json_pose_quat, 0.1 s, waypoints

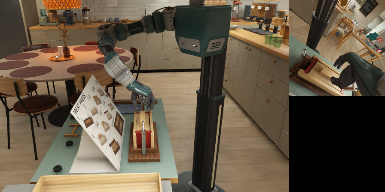R 376 27 162, -2 -1 -100, -84 54 1, 34, tips 15 21 124, 24 70 126, 6 70 126, -10 42 58, -22 41 52. Base. Camera 913 835 622, -52 -77 -38, -82 57 -2
{"arm": {"position": [0.376, 0.027, 0.162], "rotation": [0.010, 0.478, -0.878, -0.001], "gripper": 0.034, "thumb": [0.015, 0.021, 0.124], "index": [0.024, 0.070, 0.126], "middle": [0.006, 0.070, 0.126], "ring": [-0.010, 0.042, 0.058], "little": [-0.022, 0.041, 0.052]}, "base": [0.000, 0.000, 0.000]}

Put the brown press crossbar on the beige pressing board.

{"arm": {"position": [0.353, -0.022, 0.192], "rotation": [0.011, 0.477, -0.879, -0.001], "gripper": 0.073, "thumb": [0.015, 0.001, 0.124], "index": [0.024, 0.091, 0.125], "middle": [0.006, 0.091, 0.125], "ring": [-0.010, 0.041, 0.064], "little": [-0.021, 0.040, 0.057]}, "base": [0.000, 0.000, 0.001]}
